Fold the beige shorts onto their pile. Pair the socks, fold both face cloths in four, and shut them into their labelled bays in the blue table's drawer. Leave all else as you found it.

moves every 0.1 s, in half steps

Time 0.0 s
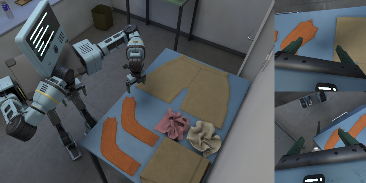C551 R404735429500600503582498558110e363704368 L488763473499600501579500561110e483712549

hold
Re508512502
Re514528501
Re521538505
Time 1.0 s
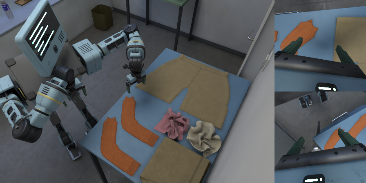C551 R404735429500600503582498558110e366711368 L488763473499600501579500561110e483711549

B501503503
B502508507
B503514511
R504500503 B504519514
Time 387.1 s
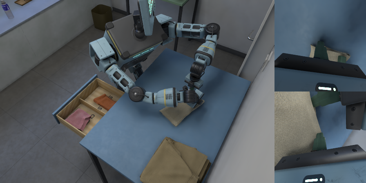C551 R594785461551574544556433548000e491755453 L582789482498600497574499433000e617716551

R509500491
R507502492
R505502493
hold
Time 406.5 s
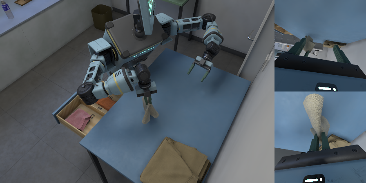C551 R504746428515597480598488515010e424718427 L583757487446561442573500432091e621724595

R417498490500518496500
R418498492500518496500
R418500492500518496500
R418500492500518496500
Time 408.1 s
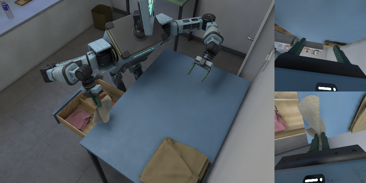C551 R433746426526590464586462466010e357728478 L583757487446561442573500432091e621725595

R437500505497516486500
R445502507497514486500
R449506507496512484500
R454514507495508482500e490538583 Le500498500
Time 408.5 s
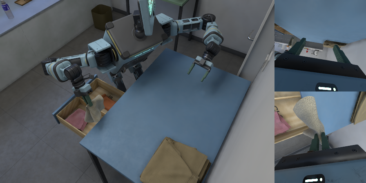C551 R420747427531585459577452459010e352733497 L583757487446561442573500432091e621725595

R455524509496504480500e496550584
R460536510495502478500
R468540508493502479500
R480540504495502482500
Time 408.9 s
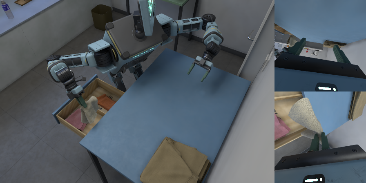C551 R412754429543578454568439460009e353743515 L583757487446561442573500432091e621725595

R489540501496500484500
R496540500496500488500
R498540501498500492500e511528524
R498540501497500495495e512528518
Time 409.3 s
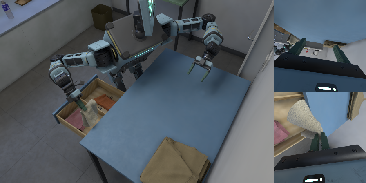C551 R410763429550572452562432461009e355749522 L583757487446561442573500432091e621725595

R499542498497500495500
R500544500497498495500
R500544500497498495500e506504519
R500542500499500494500e502490520
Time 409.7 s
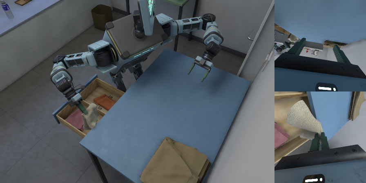C551 R410772429553569451560429463008e357753526 L583757487446561442573500432091e621725595

R500540500499500494500e498480517
R500532500e498484513
R500524500498500496500e499488510
R500512500
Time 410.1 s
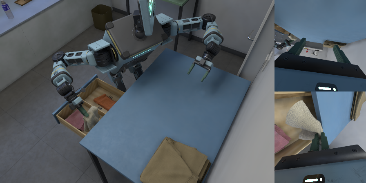C551 R410779429555567451557426464008e357749529 L583757487446561442573500432091e621725595

hold
hold
R500500500
hold
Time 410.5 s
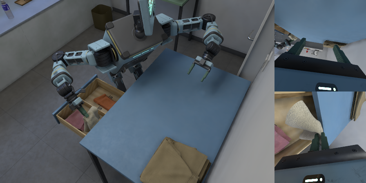C551 R410780429555567451557426464008e357749529 L583757487446561442573500432091e621725595

hold
hold
hold
hold
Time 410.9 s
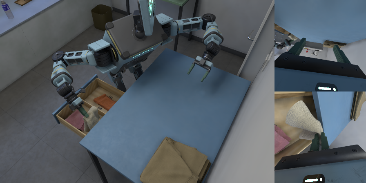C551 R410780429555567451557426464008e357749529 L583757487446561442573500432091e621725595

hold
hold
hold
hold
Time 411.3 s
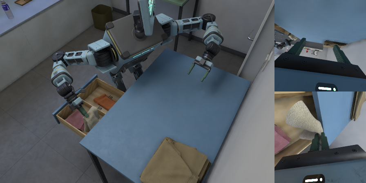C551 R410780429555567451557426464008e357749529 L583757487446561442573500432091e621725595

hold
hold
hold
hold
R504504498e496488497
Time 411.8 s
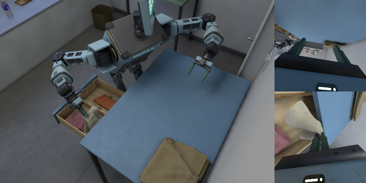C551 R410780429555567451557426464008e357749529 L583757487446561442573500432091e621725595

R507508496e494484494
R511514494501500502500e492480486
R511518494e492480486
R512520496502500504500e491476484
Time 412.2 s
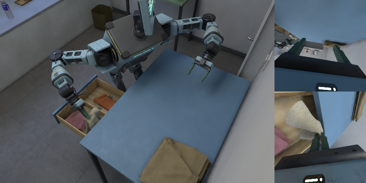C551 R412783428555568451558427464008e355745527 L583757487446561442574500432091e621725595

R508522498e492474486
R504522500502500504500e493476488
R498524501e496484493
R497522504501500502500e498484492
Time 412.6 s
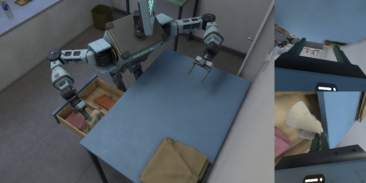C551 R413787427553570452560429463008e354740524 L583757487446561442573500432091e621725595

R495520507e496480497
R488518511e498472505
R480516513e500472509
R473516517e501472515
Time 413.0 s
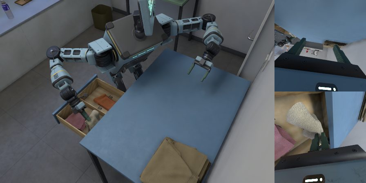C551 R410792430553570452560429463008e353735525 L583757487446561442573500432091e621725595

R472516520e502472517
R474518519503500501500e502480512
R478520514e502494512
R480524513e502494508
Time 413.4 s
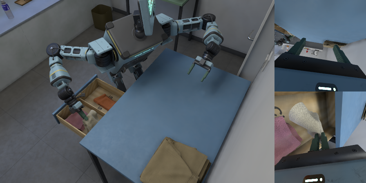C551 R405796434553571453560430462008e354731528 L583757487446561442574500432091e621725595

R482526512e500488504
R483524511e501498506
R487522509e502510508
R490518507e502510508
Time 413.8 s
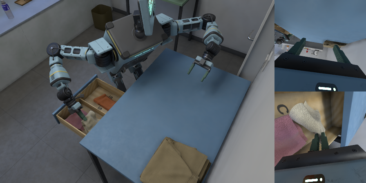C551 R401801436553571453560430462008e354731530 L583757487446561442573500432091e621725595

R492516507e502508504
R496510502e500504500
hold
hold
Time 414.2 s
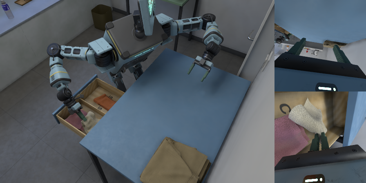C551 R401803436553571453560430462008e354732530 L583757487446561442573500432091e621725595

hold
hold
R496502502
R493506504
R490510507
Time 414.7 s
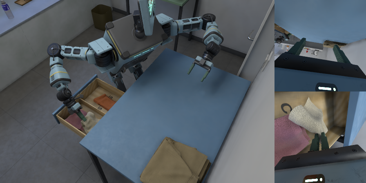C551 R400803437553571453560430462008e354733531 L583757487446561442573500432091e621725595

R487512509
R485514510501500502500
R485518510
R487520509501500502500
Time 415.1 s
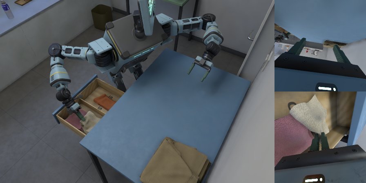C551 R397807439552571453561430462008e355734533 L583757487446561442573500432091e621725595

R488520507501500502500
R488520507502500504500
R489520508
R490520507502500504500
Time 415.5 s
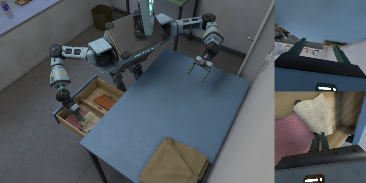C551 R394811441551573454562432461008e356736534 L583757487446561442573500432091e621725595

R492520507504500503500
R495516503504500503500
R496512502
hold
